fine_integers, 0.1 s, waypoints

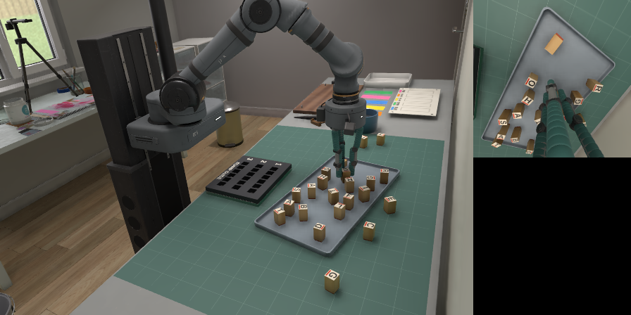R 581 66 48, 0 -1 -100, 46 89 0, 24. Base. Camera 791 -808 546, -48 76 -44, 87 48 -11
58103,6639,4753,7369,30495,-73,2359,0,0,0

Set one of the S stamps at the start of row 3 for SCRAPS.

55112,6574,8876,10611,29522,-57,1362,2,14,-1
